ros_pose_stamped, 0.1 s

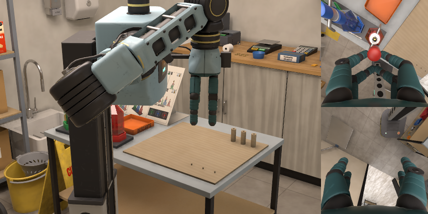R 240 -340 512, 0 0 -100, 0 100 0, 112, tips 19 -66 131, 19 66 131, -19 66 131, -19 -66 131. L -177 572 292, 0 9 -100, 100 1 0, 21, tips 18 18 130, 19 -19 131, -19 -4 125, -19 6 126. Base. Camera 257 -1265 839, -11 94 -33, 99 11 -1
right_pose: {position: {x: 0.2402, y: -0.3398, z: 0.5118}, orientation: {x: 0.000, y: -1.000, z: 0.000, w: 0.000}}
right_gripper: {position: 0.1117}
right_thumb: {thumb_x: 0.0186, thumb_y: -0.0659, thumb_z: 0.1311}
right_index: {index_x: 0.0186, index_y: 0.0657, index_z: 0.1312}
right_middle: {middle_x: -0.0186, middle_y: 0.0657, middle_z: 0.1312}
right_ring: {ring_x: -0.0186, ring_y: -0.0657, ring_z: 0.1312}
left_pose: {position: {x: -0.1769, y: 0.5718, z: 0.2925}, orientation: {x: -0.701, y: -0.712, z: -0.031, w: 0.031}}
left_gripper: {position: 0.0207}
left_thumb: {thumb_x: 0.0180, thumb_y: 0.0178, thumb_z: 0.1296}
left_index: {index_x: 0.0186, index_y: -0.0190, index_z: 0.1307}
left_middle: {middle_x: -0.0186, middle_y: -0.0040, middle_z: 0.1253}
left_ring: {ring_x: -0.0186, ring_y: 0.0055, ring_z: 0.1259}
base: {forward: 0.0000, left: 0.0000, turn_left: 0.000}

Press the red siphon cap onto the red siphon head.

right_pose: {position: {x: 0.2400, y: -0.3399, z: 0.5118}, orientation: {x: 0.000, y: -1.000, z: 0.000, w: 0.000}}
left_pose: {position: {x: -0.1756, y: 0.5721, z: 0.2924}, orientation: {x: -0.701, y: -0.711, z: -0.031, w: 0.031}}
left_gripper: {position: 0.0060}
left_thumb: {thumb_x: 0.0181, thumb_y: -0.0125, thumb_z: 0.1143}
left_index: {index_x: 0.0196, index_y: 0.0268, index_z: 0.0977}
left_middle: {middle_x: -0.0186, middle_y: 0.0239, middle_z: 0.1039}
left_ring: {ring_x: -0.0186, ring_y: -0.0232, ring_z: 0.1044}
base: {forward: -0.0002, left: 0.0002, turn_left: 0.000}
